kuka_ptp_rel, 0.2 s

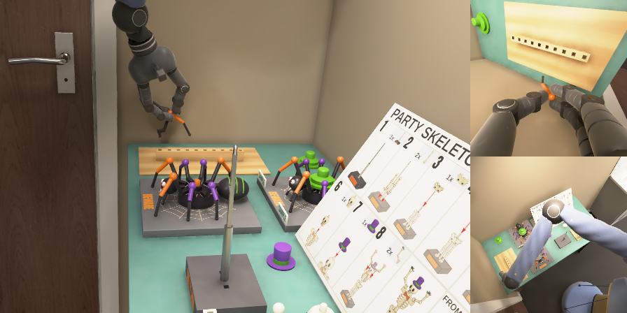R joints 97 13 -124 95 -55 -24 21, 874 8 914, 47 -3 -88, -76 50 -42, 1, tips 0 -11 177, 15 12 178, -15 12 178. Torso joints 811. Base. Camera 20 -826 1276, 75 55 -37, 61 -79 8

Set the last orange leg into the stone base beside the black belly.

PTP_REL {A1 0.32, A2 0.11, A3 0.29, A4 0.20, A5 -0.37, A6 0.23, A7 0.08}
GRIP(0.0)
